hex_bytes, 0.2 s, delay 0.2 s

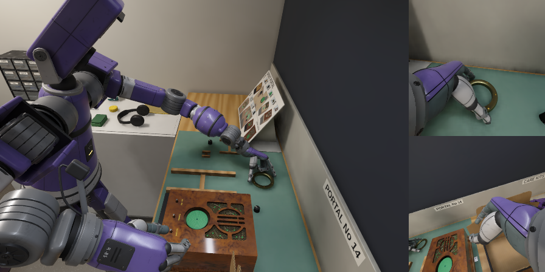R -47 387 233, 39 71 59, 83 1 -56, 17, tips 15 24 125, 15 69 126, 6 44 74, -10 40 66. L 259 722 713, 17 79 -59, -96 0 -28, 71, tips 15 11 123, 15 -105 124, 6 -44 74, -10 -40 66. Base. Camera 1641, 1 58 81, 100 -2 0

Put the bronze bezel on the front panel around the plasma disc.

800800800800800800D168008008008008008008008008008008008007FC7FE80480080080043D800800800800800800800800800800800800800800800
